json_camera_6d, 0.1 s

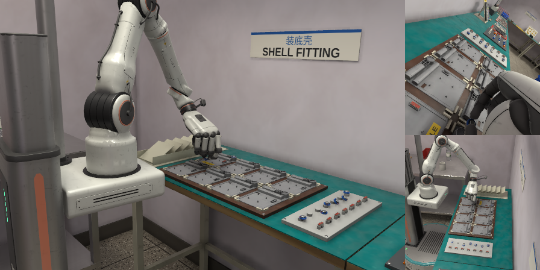R 16 96 1409, 0 97 22, 68 16 -72, 3, tips 25 49 155, 25 83 157, 9 64 89, -15 61 80, -31 59 73. Base. Camera 456, 2 -97 -23
{"arm": {"position": [0.016, 0.096, 1.409], "rotation": [0.737, -0.152, 0.659, 0.676, 0.163, -0.719], "gripper": 0.003, "thumb": [0.025, 0.049, 0.155], "index": [0.025, 0.083, 0.157], "middle": [0.009, 0.064, 0.089], "ring": [-0.015, 0.061, 0.080], "little": [-0.031, 0.059, 0.073]}, "base": [0.000, 0.000, 0.000]}

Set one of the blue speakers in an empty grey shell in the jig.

{"arm": {"position": [0.008, 0.113, 1.425], "rotation": [0.735, -0.148, 0.662, 0.678, 0.178, -0.713], "gripper": 0.000, "thumb": [0.026, 0.058, 0.151], "index": [0.027, 0.074, 0.153], "middle": [0.009, 0.064, 0.090], "ring": [-0.014, 0.061, 0.080], "little": [-0.031, 0.059, 0.073]}, "base": [0.000, 0.000, 0.000]}
